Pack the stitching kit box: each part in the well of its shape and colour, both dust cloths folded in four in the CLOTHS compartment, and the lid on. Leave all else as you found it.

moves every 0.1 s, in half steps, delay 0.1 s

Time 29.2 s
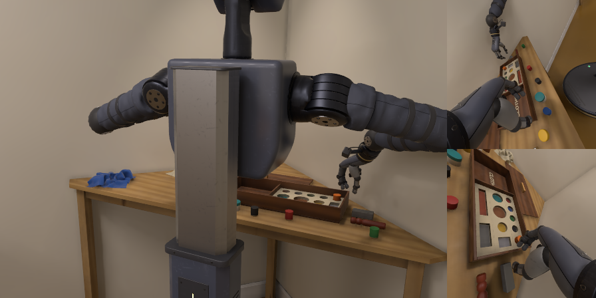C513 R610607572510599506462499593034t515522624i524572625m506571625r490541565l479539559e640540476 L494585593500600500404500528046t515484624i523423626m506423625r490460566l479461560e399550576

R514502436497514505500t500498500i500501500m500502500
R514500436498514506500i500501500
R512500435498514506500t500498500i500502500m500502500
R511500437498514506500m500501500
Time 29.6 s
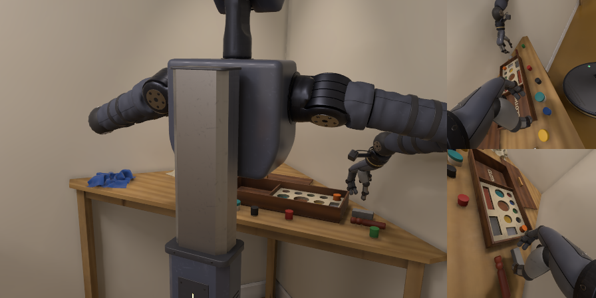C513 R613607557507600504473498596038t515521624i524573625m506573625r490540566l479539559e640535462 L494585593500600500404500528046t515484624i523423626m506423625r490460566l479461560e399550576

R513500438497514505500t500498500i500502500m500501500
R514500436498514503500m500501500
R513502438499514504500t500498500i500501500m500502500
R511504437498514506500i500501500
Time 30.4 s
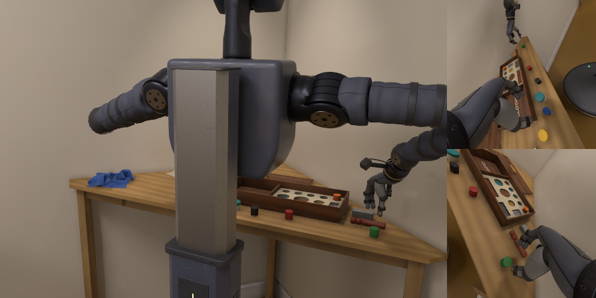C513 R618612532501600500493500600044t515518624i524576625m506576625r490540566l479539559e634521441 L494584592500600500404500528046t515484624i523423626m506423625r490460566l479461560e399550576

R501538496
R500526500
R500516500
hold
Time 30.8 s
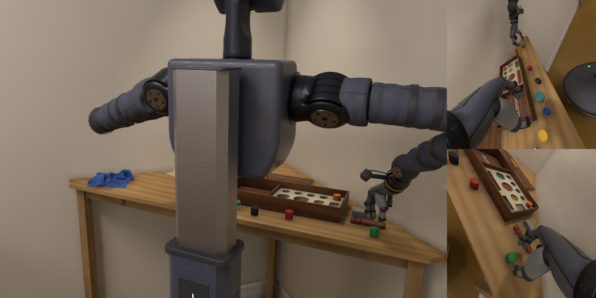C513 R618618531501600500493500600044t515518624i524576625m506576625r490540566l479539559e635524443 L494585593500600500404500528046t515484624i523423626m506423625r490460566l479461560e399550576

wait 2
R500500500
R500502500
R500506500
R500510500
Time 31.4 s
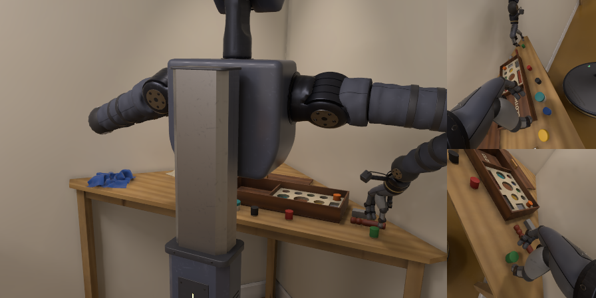C513 R618618531501600500493500600044t515518624i524576625m506576625r490540566l479539559e635524444 L494585593500600500404500528046t515484624i523423626m506423625r490460566l479461560e399550576

R500512500
R500512500
R500512500
R501512498
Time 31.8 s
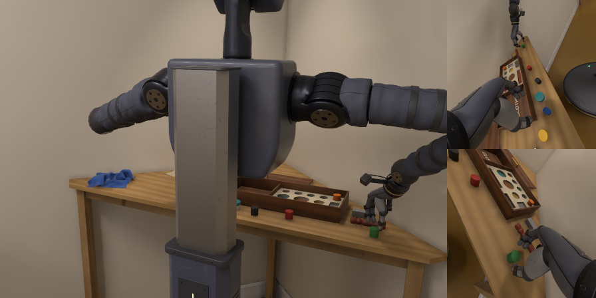C513 R618621531501600500493500600044t515518624i524576625m506576625r490540566l479539559e636525445 L494585593500600500404500528046t515484624i523423626m506423625r490460566l479461560e399550576

R501512498499500502500
R500514500
R500512500
R500510500
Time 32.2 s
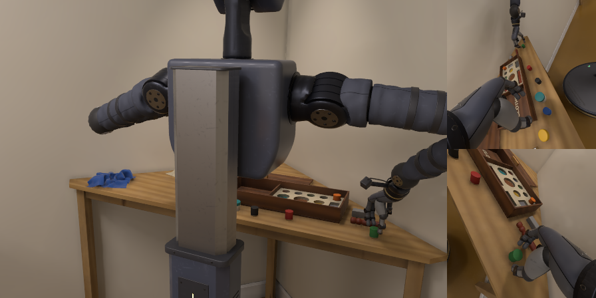C513 R618624531500600500493500600044t515518624i524576625m506576625r490540566l479539559e636527446 L494585593500600500404500528046t515484624i523423626m506423625r490460566l479461560e399550576

R500506500
R500504500
hold
hold
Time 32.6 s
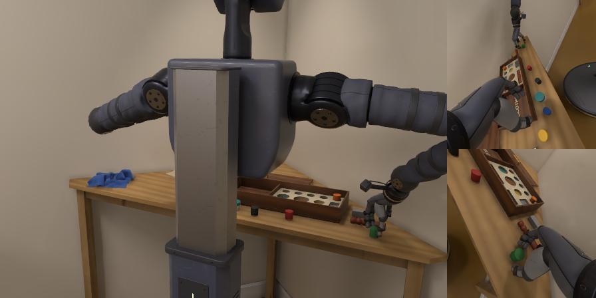C513 R618625531500600500493500600044t515518624i524576625m506576625r490540566l479539559e636528446 L494585593500600500404500528046t515484624i523423626m506423625r490460566l479461560e399550576

hold
Rt500505500i500495500m500495500
hold
Ri500495500m500495500
Rt500503500i500495500m500495500
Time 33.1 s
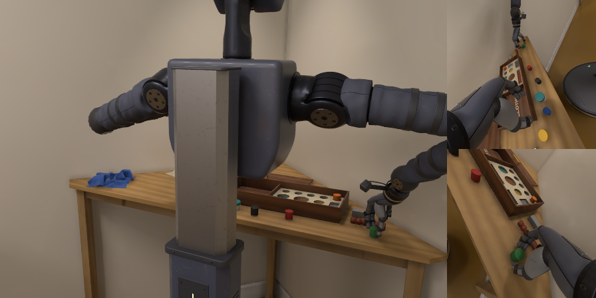C513 R618625531500600500493500600034t515522624i524571625m506571625r490540566l479539559e636527446 L494585593500600500404500528046t515484624i523423626m506423625r490460566l479461560e399550576

Rt500503500i500496500m500495500
Rt500503500i500495500m500495500
Rt500503500i500495500m500495500
Rt500503500i500495500m500495500
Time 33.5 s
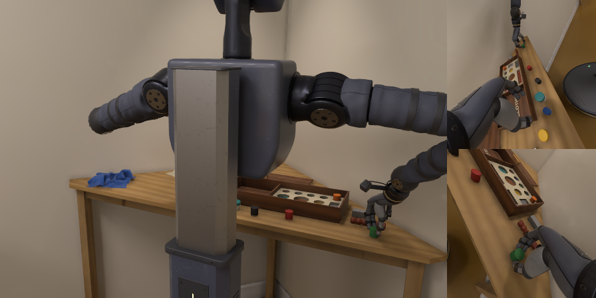C513 R618625531500600500493500600025t515525624i524565625m506565625r490540566l479539559e636527446 L494585593500600500404500528046t515484624i523423626m506423625r490460566l479461560e399550576

Rt500504500i500495500m500495500
Rt500499500i499500500m500495500
Rt501504499i499498499m500499499
Rt501510498i499496499m500497498r500500498l500501498
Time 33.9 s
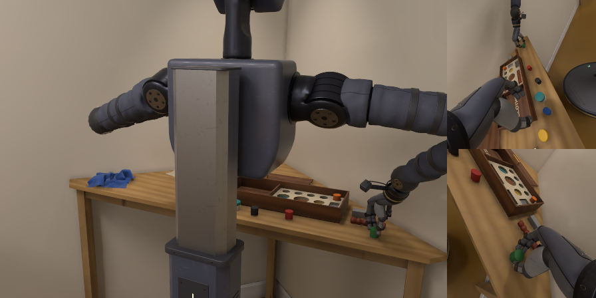C513 R618625531500600500493500600023t515524624i524563626m506561626r490540566l479539559e636527446 L494585593500600500404500528046t515484624i523423626m506423625r490460566l479461560e399550576

Rt501514497i499494499m500497498r500500497l501500497
Ri499494498m500495498l501501497
Rt501512497i499492498m500494498r500500497l501501498
Rt501512497m500493498r500500497l500500498
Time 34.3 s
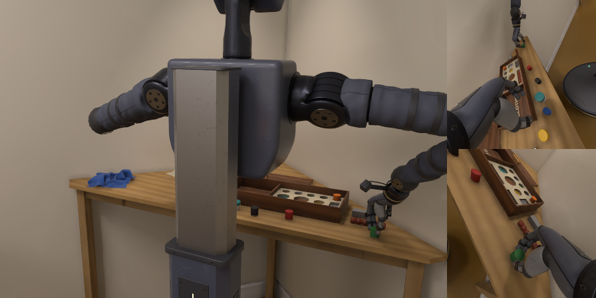C513 R618625531500600500493500600020t515527624i523563625m506562625r490540563l479540556e636527446 L494585593500600500404500528046t515484624i523423626m506423625r490460566l479461560e399550576

Rt501513497l500500498
Rr500500497l500500498
Rl500501498
Rt502514496r500501497l500501498
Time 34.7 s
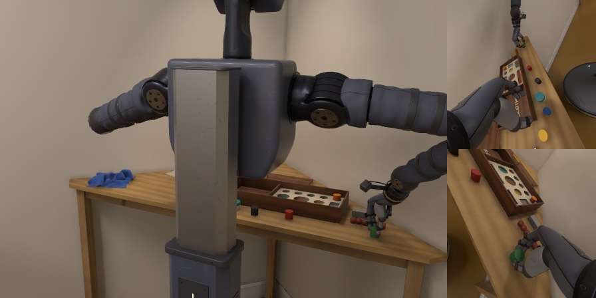C513 R618625531500600500493500600020t515527624i524562626m507561625r491540559l479540554e636527446 L494585593500600500404500528046t515484624i523423626m506423625r490460566l479461560e399550576

Rl500501498
R500496500
R500490500i499492497m499493497r499501499l500501499
R500478500
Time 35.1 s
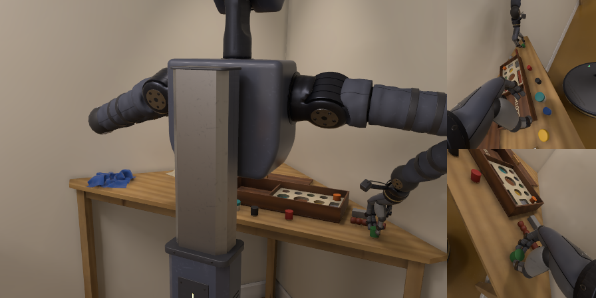C513 R618624531500600500493500600020t515527624i524562626m507561626r490541557l479541551e636527446 L494585593500600500404500528046t515484624i523423626m506423625r490460566l479461560e399550576

R498466499
R498454499r500501499
R501444498
R499440502
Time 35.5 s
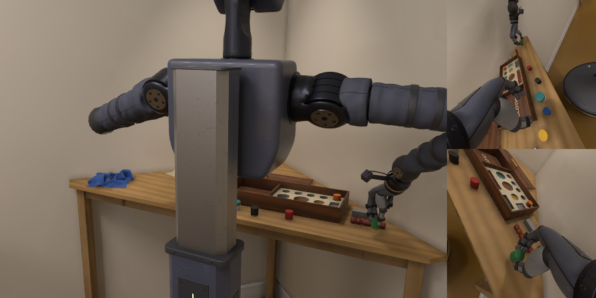C513 R618616531500600500493500600019t515527624i524562625m506561625r490542556l478542551e635524443 L494585593500600500404500528046t515484624i523423626m506423625r490460566l479461560e399550576

R497444505
R493452513502498501500
R491464523502494501500
R484478536500490500500
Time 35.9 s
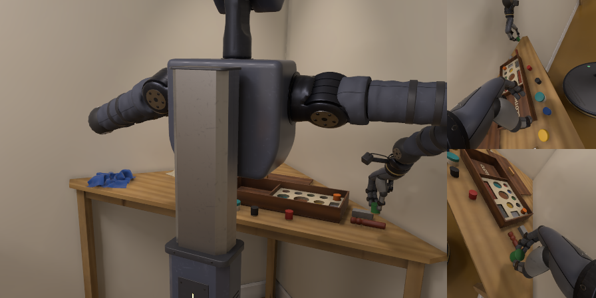C513 R617605533500600501492499600019t515527624i524562625m506561625r490543556l478542551e633519439 L494585592500600500404500528046t515484624i523423626m506423625r490460566l479461560e399550576

R479490546500486500500
R477498553500484500500
R475500556500484500500
R473500555500484500500e516534556
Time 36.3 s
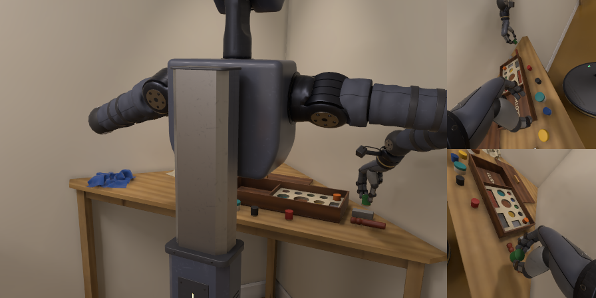C513 R612603543500600500481500598019t515527624i524562625m506561625r490543556l478542551e636525446 L494585593500600500404500528046t515484624i523423626m506423625r490460566l479461560e399550576

R473498555500484500500e515528555
R475498556500486500500e513526558
R475500556500486500500e510528559
R475500556501484498500
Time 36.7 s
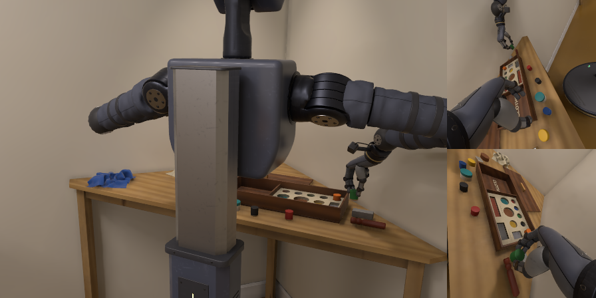C513 R606603557500600500468500595019t515527624i524562625m506561625r490543556l478542551e640533462 L494585593500600500404500528046t515484624i523423626m506423625r490460566l479461560e399550576

R475500556503484500500
R474500553502484501500
R474500553500484500500
R475498556500486500500
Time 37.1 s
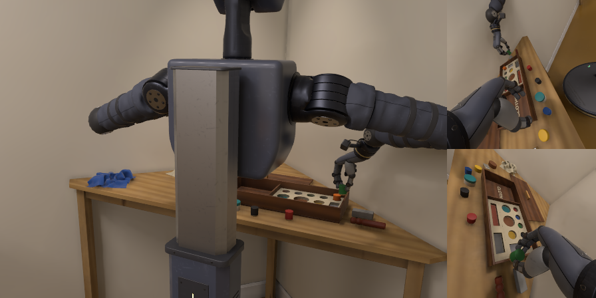C513 R601603569500600500456500590019t515527624i524562625m506561625r490543556l478542551e641539475 L494584593500600500404500528046t515484624i523423626m506423625r490460566l479461560e399550576

R475498556500486500500
R475500556500484500500
R475500556501484498500
R474500553503484500500
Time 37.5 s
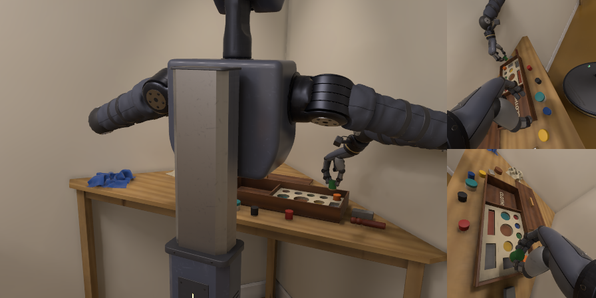C513 R596603580499600500447500585019t515527624i524562625m506561625r490543556l478542551e639542486 L494585593500600500404500528046t515484624i523423626m506423625r490460566l479461560e399550576

R474498553502484501500
R475498556500486500500
R475500556500486500500
R474502553500484500500
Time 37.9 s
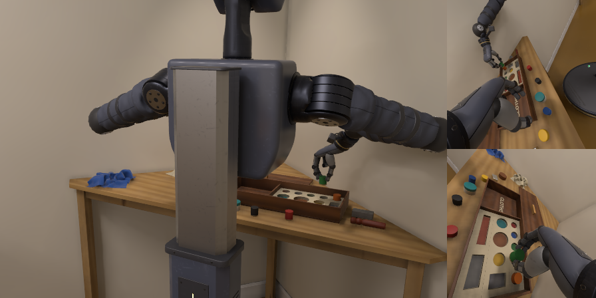C513 R590603592499600500438499578019t515527624i524562625m506561625r490543556l478542551e636545500 L494584593500600500404500528046t515484624i523423626m506423625r490460566l479461560e399550576

R476502551501484498500
R480510545501486498500
R486522534502490501500
R490532520
